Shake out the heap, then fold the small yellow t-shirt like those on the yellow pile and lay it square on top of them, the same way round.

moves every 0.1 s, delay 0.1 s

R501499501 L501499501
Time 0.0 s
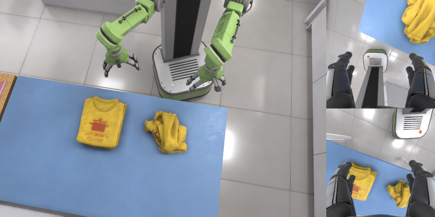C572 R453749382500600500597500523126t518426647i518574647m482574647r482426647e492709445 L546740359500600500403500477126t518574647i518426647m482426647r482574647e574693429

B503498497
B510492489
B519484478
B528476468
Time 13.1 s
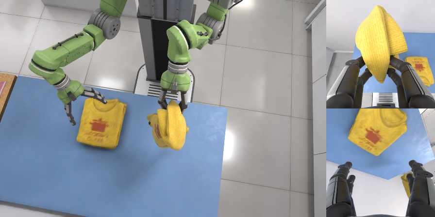C572 R426733328536586464579492561126t518426647i518574647m482574647r482426647e443707410 L508693315488573433402500518004t518506647i518486648m482490647r482510647e544703400

R518496496495491496500 L501462494488500501500
R518496496495491497500 L501463494488500502500
R518496497494491497500 L502463494488500502500
R518496497494491496500 L502462494488500502500
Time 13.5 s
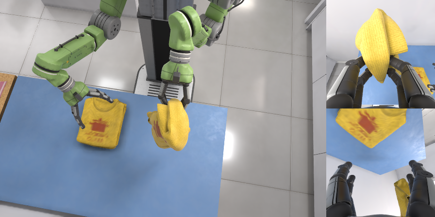C572 R434731325545581463570494572126t518426647i518574647m482574647r482426647e443708410 L508677311486561422402501518004t518506647i518486648m482490647r482510647e542701397

R518496496494491496500 L501463495488500502500
R518496496494491496500 L501463495489500502500
R518496496495490496500 L501462494488500502500
R517496496495491496500 L501463494488500502500
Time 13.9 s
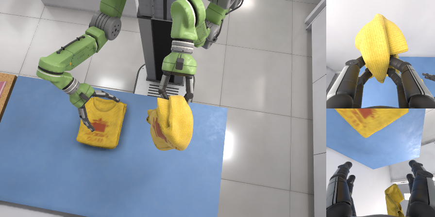C572 R443730323555575463559497581126t518426647i518574647m482574647r482426647e443709409 L508660308485546413402501517004t518506647i518486648m482490647r482510647e538698392

R516496496495492497500 L501466494489500502500
R511498498496495498500 L502478497493500502500
L501492501497500501500
L501498502
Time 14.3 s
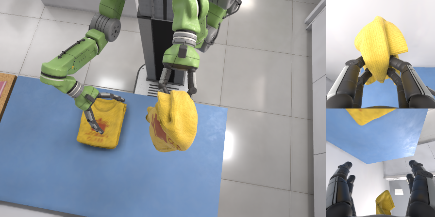C572 R448729321561571464550500586126t518426647i518574647m482574647r482426647e443710409 L508648305484535408402500517004t518506647i518486648m482490647r482510647e536697389

R500498502500500500500 L501499502
hold
hold
hold
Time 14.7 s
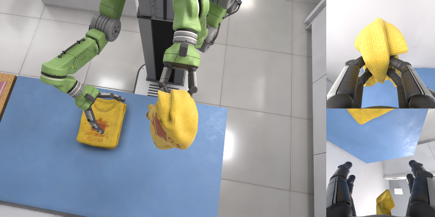C572 R448728321561571464550500586126t518426647i518574647m482574647r482426647e443709408 L508648306484535408402500517004t518506647i518486648m482490647r482510647e536697389

hold
hold
hold
hold
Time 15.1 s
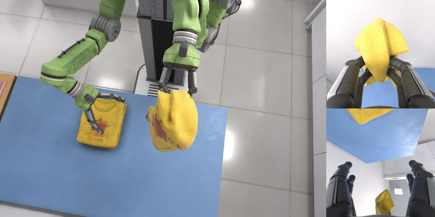C572 R448728321561571464550500586126t518426647i518574647m482574647r482426647e443709408 L508648305484535408402500517004t518506647i518486648m482490647r482510647e536697389

hold
hold
hold
hold
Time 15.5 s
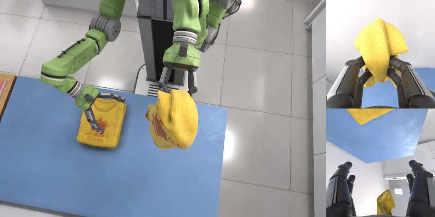C572 R448728321561571464550500586126t518426647i518574647m482574647r482426647e443709408 L508648306484535408402500517004t518506647i518486648m482490647r482510647e536697389

hold
hold
hold
hold
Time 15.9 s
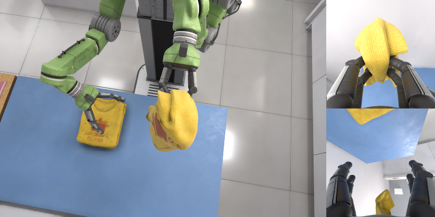C572 R448728321561571464550500586126t518426647i518574647m482574647r482426647e443709408 L508648306484535408402500517004t518506647i518486648m482490647r482510647e536697389

hold
hold
hold
hold
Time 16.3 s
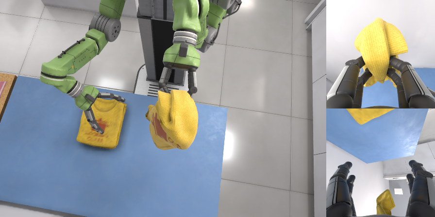C572 R448728321561571464550500586126t518426647i518574647m482574647r482426647e443709408 L508648305484535408402500517004t518506647i518486648m482490647r482510647e536697389

hold
hold
hold
hold
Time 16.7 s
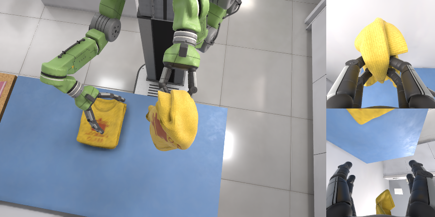C572 R448728321561571464550500586126t518426647i518574647m482574647r482426647e443709408 L508648306484535408402500517004t518506647i518486648m482490647r482510647e536697389

hold
hold
hold
hold
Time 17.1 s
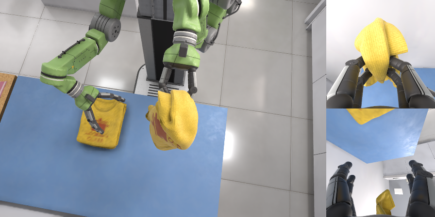C572 R448728321561571464550500586126t518426647i518574647m482574647r482426647e443709408 L508648305484535408402500517004t518506647i518486648m482490647r482510647e536697389

hold
hold
hold
hold
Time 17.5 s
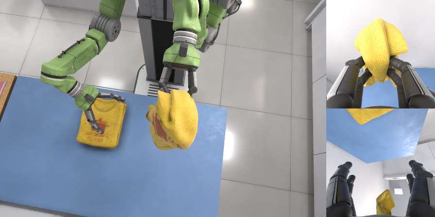C572 R448728321561571464550500586126t518426647i518574647m482574647r482426647e443709408 L508648306484535408402500517004t518506647i518486648m482490647r482510647e536697389

hold
hold
hold
R505495497495497497500t500503500i500497500m500497500r500503500
R509491492491495494500t500509500i500491500m500491500r500509500
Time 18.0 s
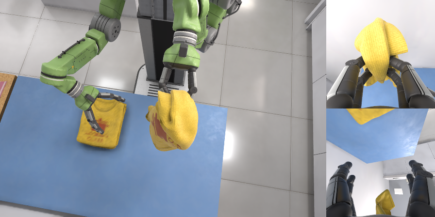C572 R448728321562570464550501587126t518426647i518574647m482574647r482426647e443710408 L508648306484535408402500517004t518506647i518486648m482490647r482510647e536697389

R511489489489495493500t500512500i500488500m500488500r500512500
R511490490489495493500t500510500i500489500m500489500r500511500
R511489490489494493500t500507500i500489500m500489500r500511500
R511489490489494493500t500506500i500489500m500489500r500511500
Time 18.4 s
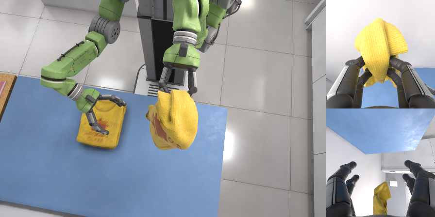C572 R453723316571557460543510590106t518439647i518561647m482561647r482439647e442712406 L508648305484535408402500517004t518506647i518486648m482490647r482510647e536697389

R511489490489495493500t500505500i500496500m500496500r500504500
R511489490489495493500t500506500i500496500m500496500r500504500
R511489490489495493500t500501500i500499500m500499500r500501500
R511490490489495493500t500502501i500488500m500488500r500512500
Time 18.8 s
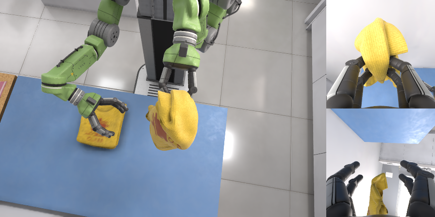C572 R458718311580543458536521591092t518446647i518553647m482553647r482447647e441713403 L508648306484535408402500517004t518506647i518486648m482490647r482510647e536697389

R511490490489495493500t500499500i500499500m500499500r500501500
R511489490489495493500t500503500i500500499m500500499r500500499
R511489490489495493500t500512499i500489499m500489499r500511499
R511489490489495493500t500503500i500501500m500501500r500499500
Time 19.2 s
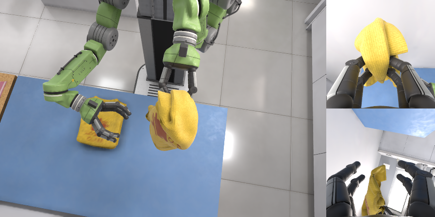C572 R463713306587527459532532589087t518447647i518549647m482549647r482451647e439714399 L508648306484535408402500517004t518506647i518486648m482490647r482510647e536697389

R511490490489495494500t500500499
R511490490489495494500
R511489489489495493500
R511489489490494493500
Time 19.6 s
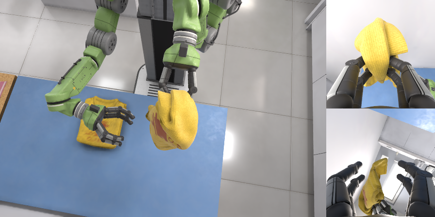C572 R468709301592512463528544585084t518450646i518549647m482549647r482451647e438715393 L508648306484535408402500517004t518506647i518486648m482490647r482510647e536697389

R511489490490494493500
R512489490489495493500
R512490489489495493500
R511490490490495494500
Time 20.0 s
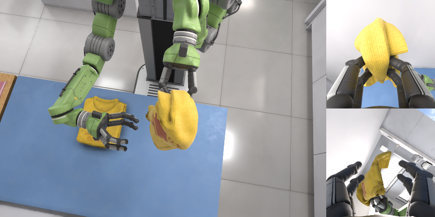C572 R473704296596497471526555580084t518450646i518550647m482550647r482450647e437714385 L508648305484535408402500517004t518506647i518486648m482490647r482510647e536697389

R506493495494498496500
R502497499
hold
hold
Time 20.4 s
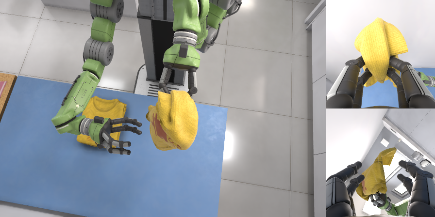C572 R475701293596490475526559576084t518450646i518550647m482550647r482450647e437713383 L508648305484535408402500517004t518506647i518486648m482490647r482510647e536697389

hold
hold
R501500501
R501500502
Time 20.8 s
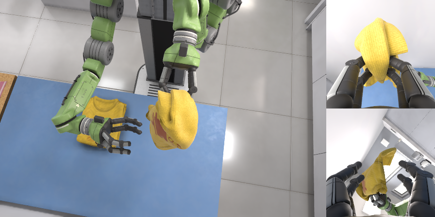C572 R475701293596490474526559576084t518450646i518550647m482550647r482450647e437713383 L508648306484535408402500517004t518506647i518486648m482490647r482510647e536697389

R500499502499499500500
R500499502
R501500502500500500500
hold
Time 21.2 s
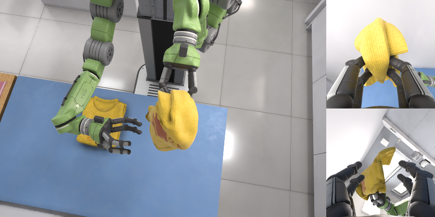C572 R475701294596490475526560576084t518450646i518550647m482550647r482450647e437713383 L508648306484535408402500517004t518506647i518486648m482490647r482510647e536697389

R500499501
hold
hold
hold
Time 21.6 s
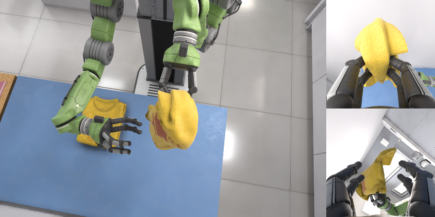C572 R475701294596490475526559576084t518450646i518550647m482550647r482450647e437713383 L508648306484535408402500517004t518506647i518486648m482490647r482510647e536697389

R509497499
R518494498
R522493497
R522493497
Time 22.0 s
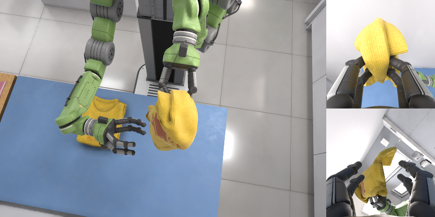C572 R481700292596490475526559576084t518450646i518550647m482550647r482450647e439713383 L508648306484535408402500517004t518506647i518486648m482490647r482510647e536697389

R521493497
R520493498
R520493498
R520493497
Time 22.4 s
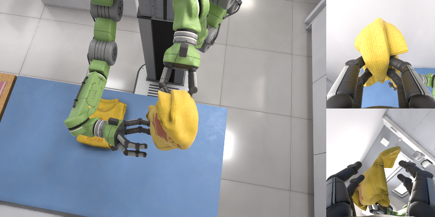C572 R490697290596490475526559576084t518450646i518550647m482550647r482450647e442713382 L508648305484535408402500517004t518506647i518486648m482490647r482510647e536697389

R520493497
R519494498
R512496499e504502498
hold
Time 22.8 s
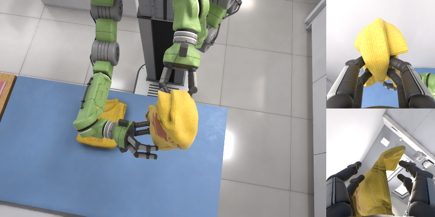C572 R498695289596490475526560576084t518450646i518550647m482550647r482450647e444713380 L508648305484535408402500517004t518506647i518486648m482490647r482510647e536697389

hold
hold
hold
hold
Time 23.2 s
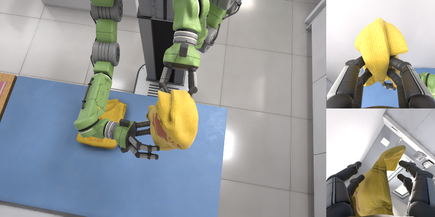C572 R498695289596490475526559576084t518450646i518550647m482550647r482450647e444713380 L508648306484535408402500517004t518506647i518486648m482490647r482510647e536697389

hold
Rt500506501i500496500m500496500r500504500
hold
Rt500505500
Ri500496500m500496500r500504500
Ri500496500m500496500r500504500
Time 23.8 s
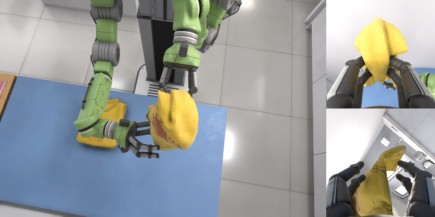C572 R498695289596490475526559576072t518456646i518544647m482544647r482456647e444713380 L508648305484535408402500517004t518506647i518486648m482490647r482510647e536697389

Rt500501500i500496500m500496500r500504500
Rt500504500i500496500m500496500r500504500
Rt500505500i500495499m500495499r500505499
Rt500505500i500495500m500495500r500505500
Rt500505500i500495500m500495500r500505500
Rt500505500i500495500m500495500r500505500
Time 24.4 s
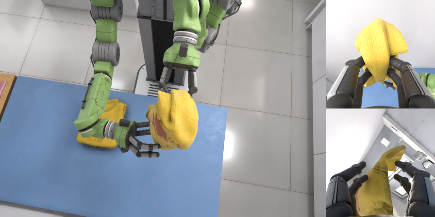C572 R498695289596490475526559576062t518461647i518539647m482539647r482461647e444713380 L508648305484535408402500517004t518506647i518486648m482490647r482510647e536697389

Rt500505500i500495500m500495500r500505500
Rt500505500i500495500m500495500r500505500
Rt500505500i500495500m500495500r500505500
Rt500505500i500495500m500495500r500505500
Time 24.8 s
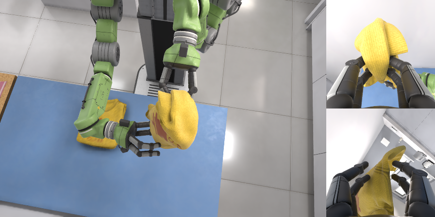C572 R498695289596490475526559576051t518467647i518533647m482533647r482467647e444713380 L508648305484535408402500517004t518506647i518486648m482490647r482510647e536697389

Rt500505500i500495500m500495500r500505500
Rt500505500i500495500m500495500r500505500
Rt500505500i500495500m500495500r500505500
Rt500505500i500495500m500495500r500505500
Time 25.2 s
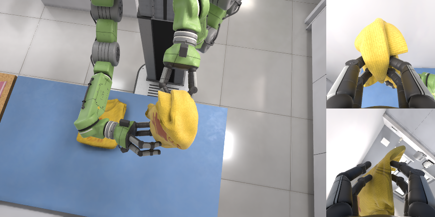C572 R498695289596490475526559576039t518473647i518528647m482528647r482472647e444713380 L508648305484535408402500517004t518506647i518486648m482490647r482510647e536697389

Rt500505500i500495500m500495500r500505500
Rt500505500i500495500m500495500r500505500
Rt500505500i500495500m500495500r500505500
Rt500505500i500495500m500495500r500505500
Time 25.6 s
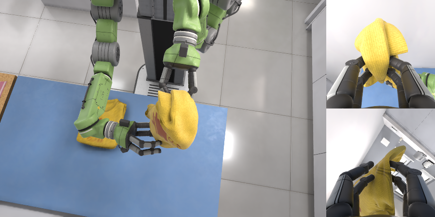C572 R498695289596490475526559576027t518479646i518522647m482522647r482478647e444713380 L508648305484535408402500517004t518506647i518486648m482490647r482510647e536697389

Rt500505500i500495500m500495500r500505500
Rt500505500i500495500m500495500r500505500
Rt500505500i500495500m500495500r500505500
Rt500505500i500495500m500495500r500505500
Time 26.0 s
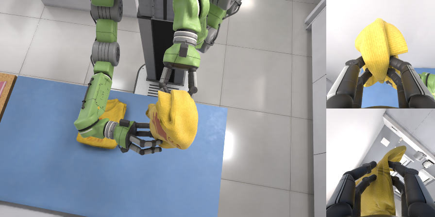C572 R498695289596490475526559576015t518486646i518516647m482516647r482484647e444713380 L508648305484535408402500517004t518506647i518486648m482490647r482510647e536697389

Rt500505500i500495500m500495500r500505500
Rt500505500i500495500m500495500r500506500
Rt500505500i500495500m500495500r500506500
Rt500505500i500494500m500494500r500506500
